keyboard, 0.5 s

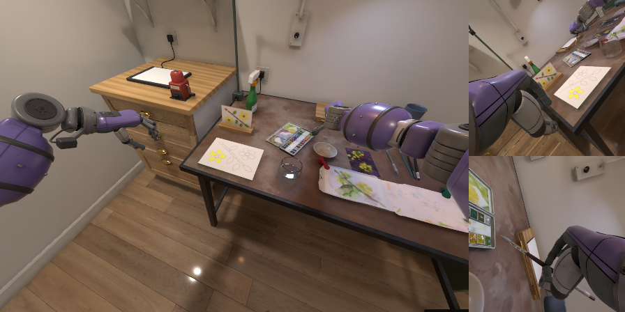R 448 405 599, 67 69 25, -5 -30 95, 0, tips 18 37 106, 19 54 107, 6 45 63, -10 43 56. L -272 334 383, 20 96 20, -69 28 -67, 32, tips 15 -23 124, 21 -70 126, 4 -70 125, -13 -71 122. Base. Camera 523, 0 72 69, 100 0 0

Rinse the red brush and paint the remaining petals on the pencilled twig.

R> d4 f23 w5 i1 j1
